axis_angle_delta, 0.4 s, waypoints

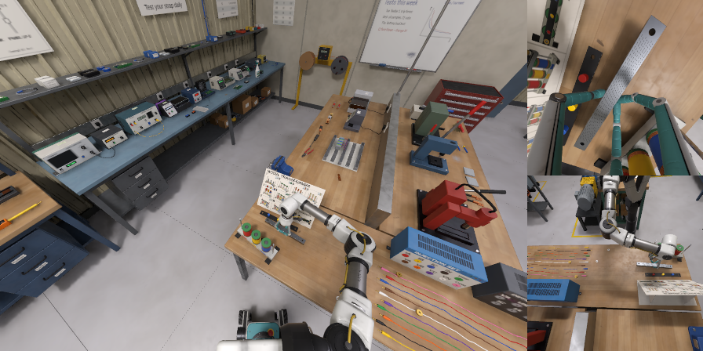R 571 -146 54, 0 0 -100, -82 57 1, 17, tips 0 -27 199, 5 7 196, -5 7 196. Base. Camera 61 -12 1137, 68 -1 -73, -2 -100 0

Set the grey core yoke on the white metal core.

position: -2.0 11.8 13.0; rotation: -0.06 -0.01 -1.00 3.8; gripper: 2.6; thumb: 0.0 4.2 -1.7; index: -0.7 -2.9 -1.0; middle: 0.8 -2.9 -1.0
base: 0.0 0.0 0.0
